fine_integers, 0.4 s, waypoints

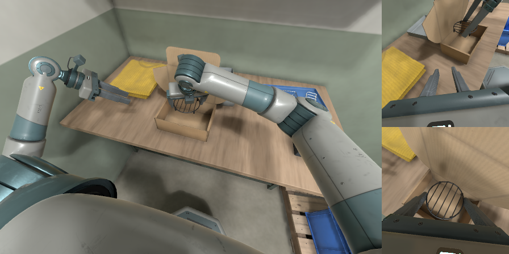R 563 210 130, 42 22 -88, 46 -89 0, 119. L 488 471 143, 49 -51 -71, -72 -69 0, 41. Base. Camera 124 29 583, 56 21 -80, 35 -94 0
56302,20976,13037,-28563,-7028,-7185,11872,48767,47053,14292,24434,-10407,10114,4052,0,0,0

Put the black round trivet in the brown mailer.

56462,20964,7968,-28568,-7041,-7181,10873,48765,47102,14264,24427,-10399,10117,4052,26,-22,3
